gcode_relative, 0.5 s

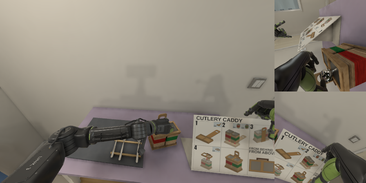R 387 -474 329, 0 0 -100, 98 -17 0, 68, tips 15 -10 124, 15 102 125, 6 43 74, -10 41 66, -21 40 59. L 504 -136 174, 83 -19 -53, 22 98 -1, 32, tips 16 -14 108, 16 -79 109, 6 -44 73, -10 -40 62, -21 -39 58. Camera 113 -1 631, 86 3 -51, 3 -100 0

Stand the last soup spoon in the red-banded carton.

T1 G91 G1 X0.0 Y0.0 Z0.0 A0.0 B0.0 C0.0 S68.4
T2 G91 G1 X-7.7 Y49.4 Z45.3 A2.8 B11.1 C3.0 S32.2
T2 M100 (ring) 0.0 0.0 2.4
T2 M100 (little) -0.3 0.2 1.2
